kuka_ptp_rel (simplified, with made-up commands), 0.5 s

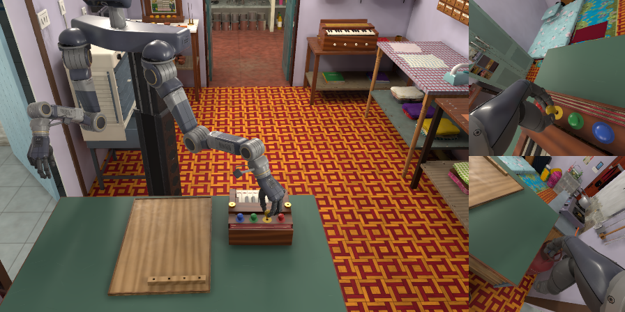R joints -34 10 32 114 12 -89 -26, 440 -118 998, 0 0 -100, 86 50 0, 64, tips 15 7 125, 24 86 125, 6 86 125, -10 40 66, -22 39 59. L joints 77 39 -7 63 6 -68 -1, 266 745 952, 1 -6 -100, -34 -94 5, 13, tips 15 -31 124, 25 -59 126, 7 -58 125, -10 -43 55, -22 -42 51. Torso joints 708. Base. Camera 1244 1050 1890, -75 -34 -56, -41 91 0

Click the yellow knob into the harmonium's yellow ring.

R: GRIP(64.0)
L: PTP_REL {A1 -0.16, A2 -0.45, A3 0.04, A4 -0.80, A5 -0.10, A6 1.24, A7 0.01}
L: GRIP(0.4)
